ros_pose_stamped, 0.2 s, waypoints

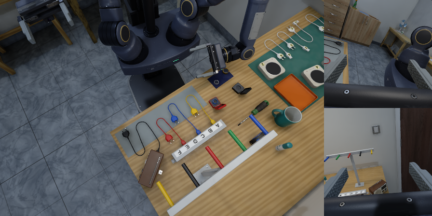R 213 -376 514, 99 11 -7, 11 -99 -4, 110. L 325 82 218, -16 -99 -7, -92 12 37, 110. Base. Camera 716 -227 938, -33 11 -94, 39 92 -3
right_pose: {position: {x: 0.2128, y: -0.3763, z: 0.5137}, orientation: {x: -0.731, y: -0.024, z: -0.680, w: 0.053}}
right_gripper: {position: 0.1100}
left_pose: {position: {x: 0.3252, y: 0.0818, z: 0.2184}, orientation: {x: 0.570, y: -0.457, z: 0.338, w: 0.593}}
left_gripper: {position: 0.1100}
base: {forward: 0.0000, left: 0.0000, turn_left: 0.000}

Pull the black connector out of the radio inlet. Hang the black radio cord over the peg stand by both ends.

right_pose: {position: {x: 0.2268, y: -0.3823, z: 0.4925}, orientation: {x: -0.756, y: -0.011, z: -0.651, w: 0.059}}
right_gripper: {position: 0.1050}
left_pose: {position: {x: 0.3386, y: 0.0661, z: 0.2128}, orientation: {x: 0.596, y: -0.458, z: 0.334, w: 0.569}}
left_gripper: {position: 0.1000}
